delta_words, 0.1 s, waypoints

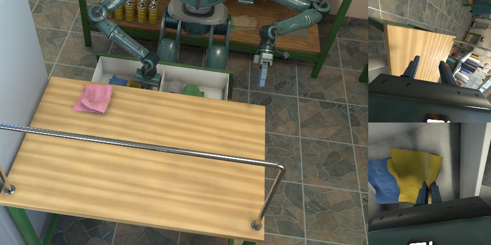R -82 1526 1357, -15 99 1, 98 15 -11, 9. L 399 1253 1181, -10 65 -75, -8 -76 -65, 49. Base. Camera 2210, 6 79 61, 100 -7 0

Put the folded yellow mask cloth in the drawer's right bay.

R right 9 down 7 near 1 tipright 2 close 3 L right 0 tipaway 1 B501500500
